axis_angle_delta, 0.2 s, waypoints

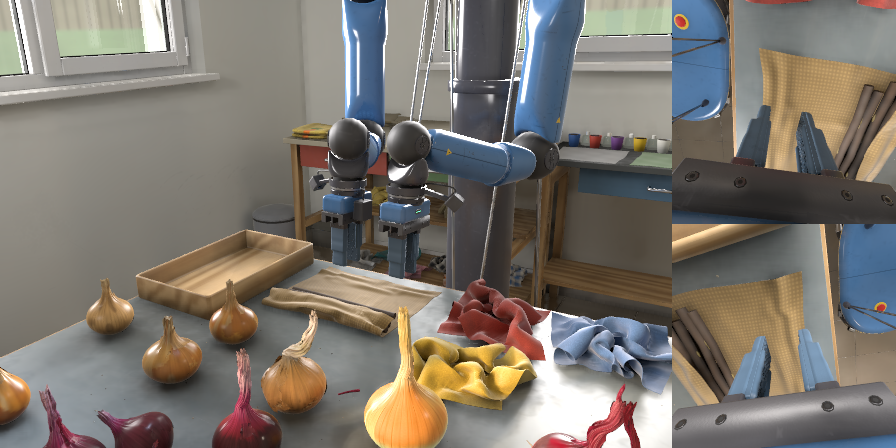R 426 -33 46, 8 0 -100, -100 0 -8, 32. L 421 89 47, 9 0 -100, 100 0 9, 30. Base. Camera 1262 589 452, -75 -58 -31, -60 80 -3

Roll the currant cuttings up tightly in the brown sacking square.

right position: -0.2 -0.1 -0.1; rotation: 0.11 0.99 -0.06 0.5; gripper: 3.2
left position: -0.1 0.0 0.0; rotation: 0.10 1.00 0.00 0.5; gripper: 3.3
base: 0.0 -0.1 0.0
